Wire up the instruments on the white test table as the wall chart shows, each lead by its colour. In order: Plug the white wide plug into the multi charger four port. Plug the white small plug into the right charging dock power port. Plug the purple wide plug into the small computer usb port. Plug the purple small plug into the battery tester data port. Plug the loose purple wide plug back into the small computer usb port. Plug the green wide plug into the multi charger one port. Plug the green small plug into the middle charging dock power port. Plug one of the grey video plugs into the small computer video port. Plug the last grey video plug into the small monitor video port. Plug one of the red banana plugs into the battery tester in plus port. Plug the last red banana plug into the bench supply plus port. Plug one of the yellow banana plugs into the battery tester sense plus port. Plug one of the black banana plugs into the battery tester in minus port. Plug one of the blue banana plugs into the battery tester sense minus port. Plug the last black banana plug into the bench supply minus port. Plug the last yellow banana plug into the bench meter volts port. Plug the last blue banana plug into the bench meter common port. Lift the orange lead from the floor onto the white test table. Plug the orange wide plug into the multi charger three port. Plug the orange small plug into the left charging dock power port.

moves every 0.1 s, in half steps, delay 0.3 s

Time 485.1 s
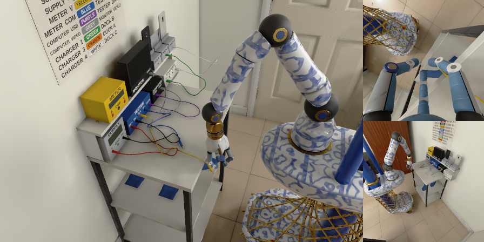C542 R526729437513599494408514537024t500480647i517510647m483510647e565602456

R486494504506500512500
R496496502
hold
hold
R500514500502500507500
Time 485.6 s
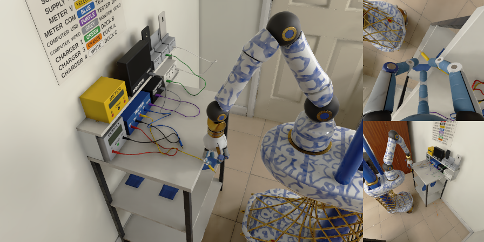C542 R521727439498600500407498538025t500479647i517510647m482510647e569599452

R500528500506500515500
R498540499508500519500
R497544498508500519500
R496540499504500514500
R497532500
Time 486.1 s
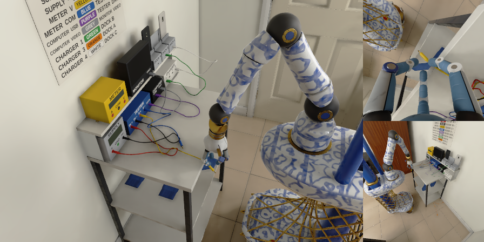C542 R520730439492600503408492537025t500479647i517510647m482510647e568599449

R498522503
R498514503
hold
R500502500
hold
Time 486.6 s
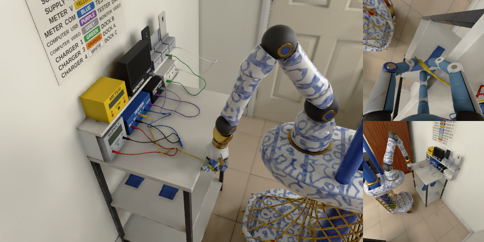C542 R519739439483598506409482537025t500479647i517510647m482510647e563603440

hold
hold
R497500500t500503500i498499500m502499500
R496502502502500501500t500505500i496497500m505498500
Rt500505500i496497500m505498500
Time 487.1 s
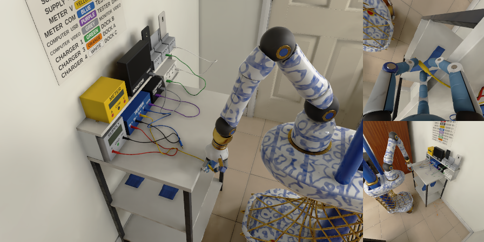C542 R519740439483598506409482537025t500479647i517510647m482510647e562604439

R499500502t500505500i496497500m505497500
Rt500505500i495497500m505497500
Rt500505500i495497500m505497500
Rt500505500i495497500m505497500
Ri499500499m501499499
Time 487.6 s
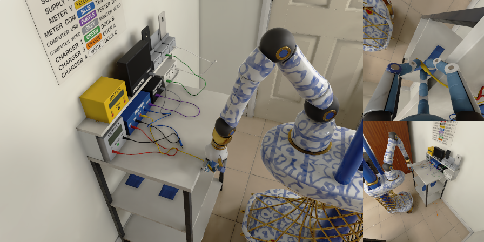C542 R518740439482598507409481537013t500486647i513507647m487507647e562604439

Rt500503498i494497496m506497496
Rt500504497i490496494m510495494
hold
Ri491496496
Ri492497496m509497496
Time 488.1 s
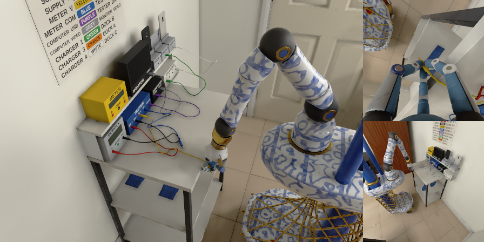C542 R518740439482598507409481537007t500490647i511506647m489506647e562604439

hold
hold
hold
hold
R504492501500506497500t500505497i489496495m511495494
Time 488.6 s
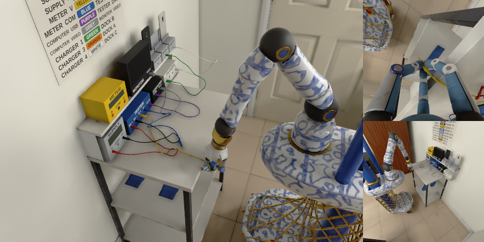C542 R518740439482598507409481537006t500491646i511505647m490506647e562604439

R509484502502512494500t500508496i485494492m515493491
R515468507504524488500m516493491
R523454510504538483500t500508496i484494491m516493491
R526434516501552480500e537472534
R525418520498560480500
R514410524493566487500
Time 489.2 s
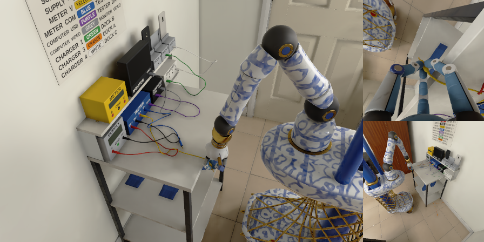C542 R520737440487599510412484545005t500492645i510505646m490505647e564602440

R498412524490570497500
R479420527487570510500
R465432528486570517500
R451442530484568523500
R440454527484566526500
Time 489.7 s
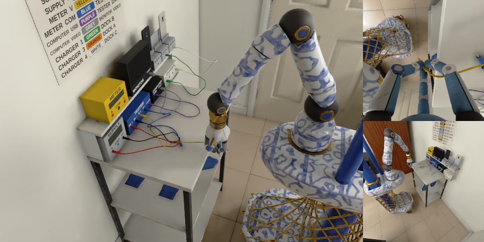C542 R525719444504600508441496581005t500492645i510505647m490506647e577594447

R432462530485566529500i484496492m516493491
R427468531485564532500
R423472533485564532500
R420476533482564532500
R417478534481562533500
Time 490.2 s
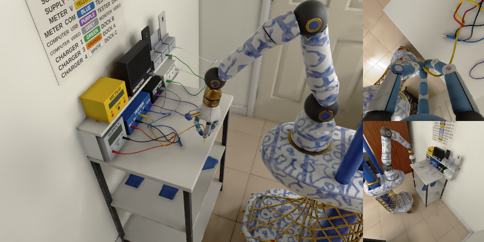C542 R513703451487599496499504600004t500492645i510505646m490506647e585591450

R414476537481562533500
R414476537480562535500t500506497i483496491m516494491
R414476537479560537500
R417476536479558537500
R419474535477558538500
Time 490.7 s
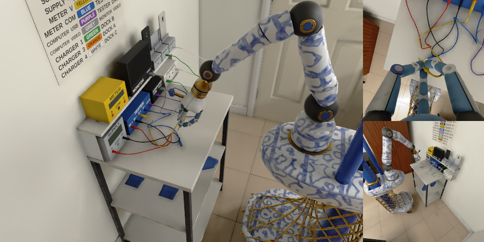C542 R489695460456590497554529579004t500492645i510505647m490506647e582592452

R420474536477558538500
R423476536476558540500i483495491m517494491
R421478535475556541500
R423480533476554540500
R432486530477548535500t500505498e452534477
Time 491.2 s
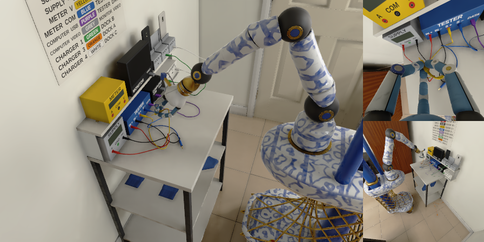C542 R466688470432573510571562533004t500492645i510506647m490506647e574596450

R443492524481540531500e457532481
R459496516487526523500m517494490e467526489
R474500510493516512500t500505497e479518494
R488500503498508506500e490510497
Re496502499
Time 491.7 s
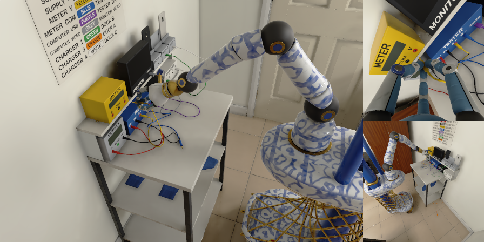C542 R447683479421554530553584487005t500492646i510506647m490506647e562604446

hold
hold
R497506498500500503500t500504498
R492510497502500504500
R491510498502500504500
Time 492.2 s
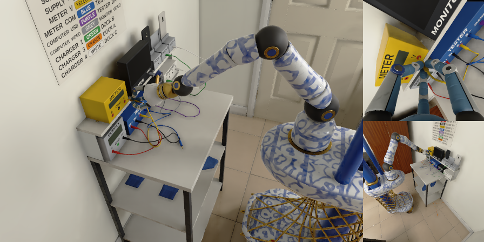C542 R443683480421550534546586480004t500492645i510506647m490506647e559606445

R492510497502500504500
R492508497502500504500i482496490m518495490
R493506499502500504500
R492502501502500504500
R490500503
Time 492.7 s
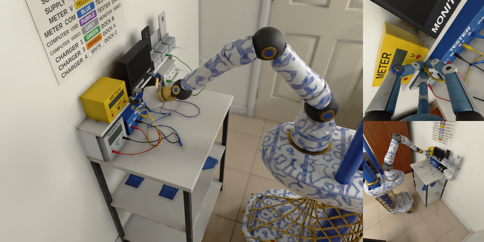C542 R442685480419548535544588481005t500492645i510506647m490506647e557607447

R489500504
R491500505
R489498504
R488498506
Rt500503499
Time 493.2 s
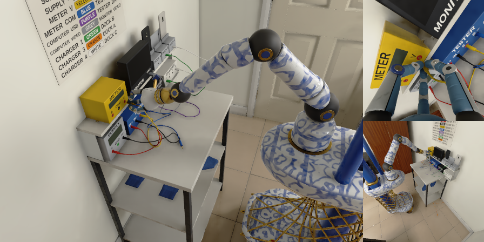C542 R439686480418545536542589482005t500492645i510506646m490506647e555609448

hold
R496502502
hold
R500500500
hold
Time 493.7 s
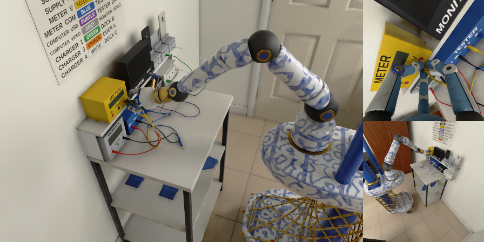C542 R438686481418546536542589482005t500492645i510507646m490506647e555610448

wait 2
Rt500502499i485495493m515495492
Rt500501499i493498497m507498497
Rt500499500i500501500m500501500
Rt500499500i501501500m499501500
Rt500498500m499501500
Rt500497500i501501499m498501499
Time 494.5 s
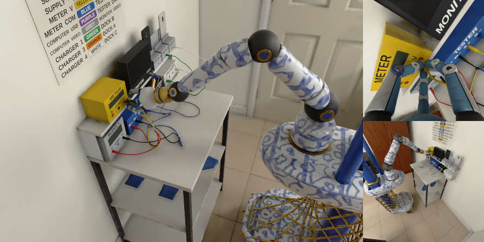C542 R438686481418545535542589482006t500492646i511506647m490506647e555610448

Rt500497500i502502499
Rm498501500
R500500500t500498500i501501500
R502504501505500509500t500498500i500499500
R502508501510498523500t500498501
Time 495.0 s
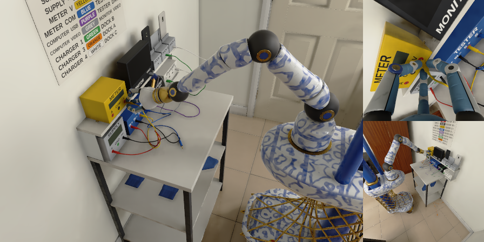C542 R438686481418545535542589482012t500488646i513508646m487508646e555610448

R503510500513496531500t500498501e485518544
R504510495514494534500e481524543
R504506495508494525500e485520529
Ri500500501
R502500501502500504500
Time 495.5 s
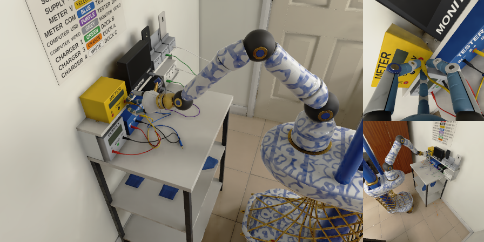C542 R438687481412529537527596489015t500485646i513508646m486508647e553612453

hold
R500500500500500500500
hold
hold
R503500500t500502500i498499500m502499500e501498508
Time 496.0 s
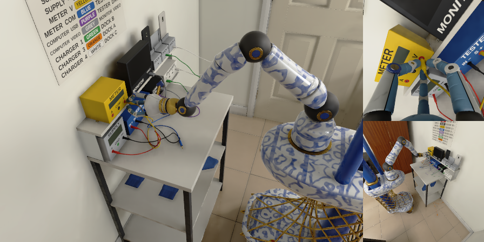C542 R438687481409521537519598492015t500485647i514508647m486508647e551615456

R506498499t500505500i495497500m504497500e503498512
Rm505497500
Rt500505500i495497500m505497500
R500500500t500500499i499499499m505497500
Rt500502499i496497498m502499499
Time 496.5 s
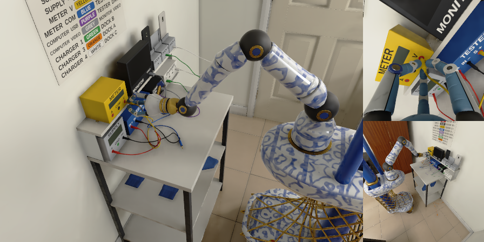C542 R439687480409521537520598492011t500487647i512507647m488507647e551614458

Rt500506497i491495495m506496496
Rt500508496i489494494m508496494
Rm508496495e500502510
Rt500507497i491494495
R500500500
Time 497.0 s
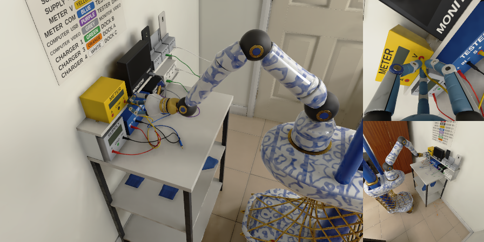C542 R439687481409521536520598492006t500488647i510506648m491505647e551614458

hold
hold
R497500500t500509496i489492493m510495494
R493500502t500515492i482488488m517491489e497506513
R490500503t500519489i476485482m522487484e498508519
R489500504t500521487i473483479m524486481e496508517
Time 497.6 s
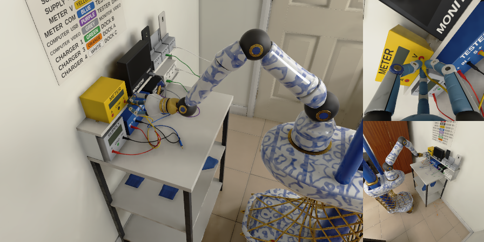C542 R439687481409521537520598492005t500489647i510506647m491505647e551614459

R488502506t500523486i471482476m527484478
R485502506t500524484i469480472m529483475
R482502506
R481502508
Ri469480473m529482475
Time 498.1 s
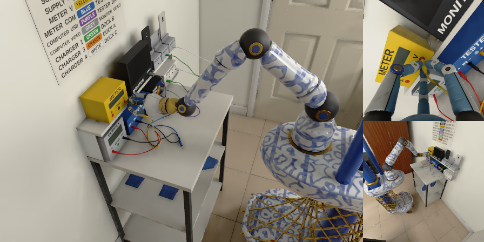C542 R438687481409521537519598492003t500491646i509506647m493505646e551615462

hold
hold
R482502506t500525484i467479471m530482473
R481502508
R480502509t500525483i467479470m531481472
R481504508
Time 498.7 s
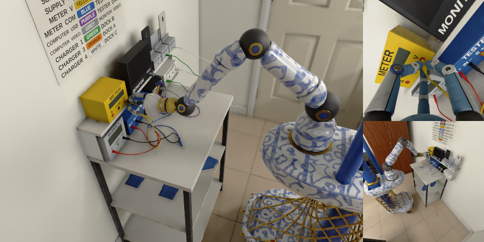C542 R438687481409521537520598492003t500491645i509507646m493505646e551616462

R485502506
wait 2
R490502503t500513492i481488487m517489488
R496502502t500499500i499500500m501500500
R497500500i501500500m499500500
R500500500t500499500i501501500m499501500
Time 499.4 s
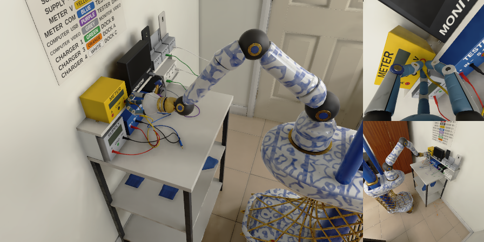C542 R437687482409521537520598492003t500492645i508507646m493505645e550616463

R503500500t500499499i501501499m499501499
R507500498t500498499i501501499m498501499
R512498494t500491500i507503499m492504500
R519494492t500489501
R526492490t500494501i505501500m494503501
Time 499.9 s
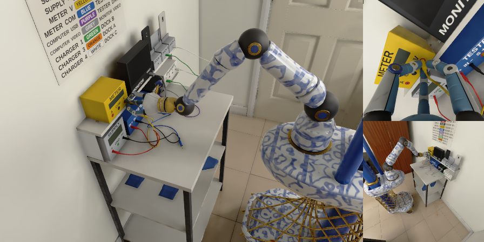C542 R437687481409521536520598492009t500488645i511509647m491507646e551615463

R534492486t500499501
R544490484
R549488480
R553486478
R550488479501500498500
